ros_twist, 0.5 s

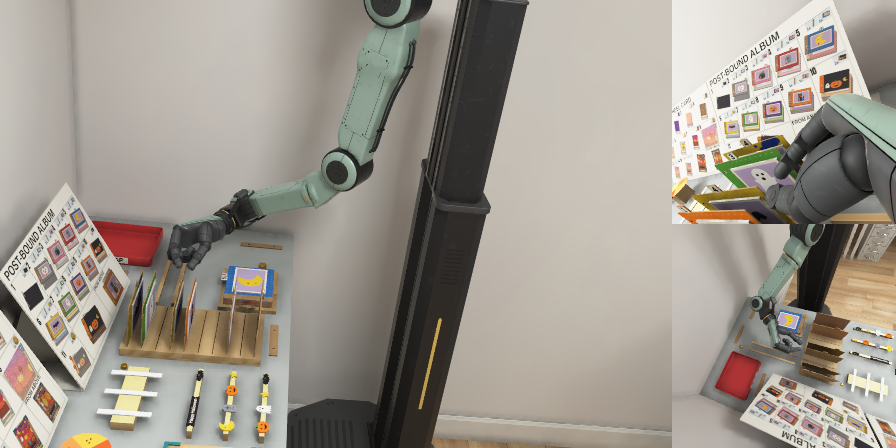R 491 34 126, 3 94 -34, 100 -2 3, 0, tips 20 42 148, 21 70 150, 8 52 90, -14 48 80. Base. Camera 326 1595 1071, -10 -88 -46, -99 5 12

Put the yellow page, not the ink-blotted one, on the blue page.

twist: {linear: {x: 0.001, y: 0.061, z: -0.047}, angular: {x: 0.00, y: 0.00, z: 0.00}}
gripper: {position: 0.001}
thumb: {thumb_x: 0.000, thumb_y: 0.000, thumb_z: 0.000}
index: {index_x: 0.000, index_y: 0.000, index_z: 0.000}
middle: {middle_x: 0.000, middle_y: 0.000, middle_z: 0.000}
ring: {ring_x: 0.000, ring_y: 0.000, ring_z: 0.000}
cmd_vel: {linear: {x: 0.000, y: 0.000}, angular: {z: 0.000}}
